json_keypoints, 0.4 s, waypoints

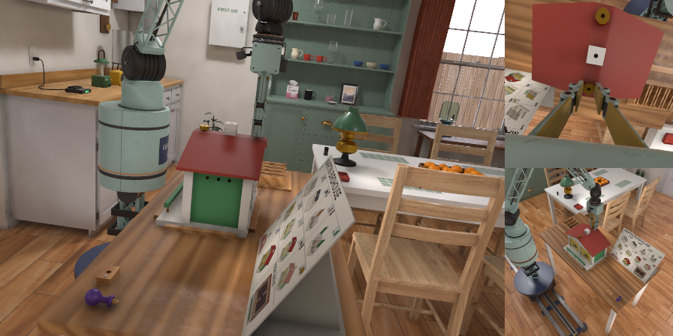R 548 -484 277, 0 0 -100, -3 100 0, 29. Base. Camera 597 -1664 496, -4 96 -28, 99 8 11
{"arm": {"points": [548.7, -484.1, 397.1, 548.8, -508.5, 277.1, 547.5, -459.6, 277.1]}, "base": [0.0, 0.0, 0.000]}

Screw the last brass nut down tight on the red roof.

{"arm": {"points": [549.5, -483.5, 397.1, 540.6, -502.4, 277.2, 556.4, -464.5, 277.0]}}
